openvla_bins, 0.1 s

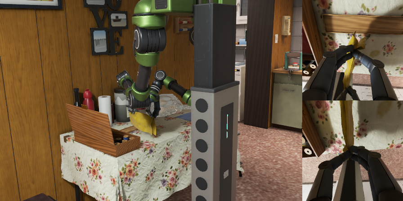R 14 92 1856, 2 98 21, 72 -16 67, 0, tips 0 -11 144, 12 2 146, -12 2 145. L -114 68 1981, 2 98 20, 72 -15 68, 0, tips 0 7 145, 12 -5 147, -12 -6 147. Base. Camera 647, -3 -97 -22

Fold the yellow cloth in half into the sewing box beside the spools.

118 128 128 126 127 130 1 128 128 128 128 128 128 128 128 128 118 128 127 126 127 130 1 128 128 128 128 128 128 128 128 128 128 128 128
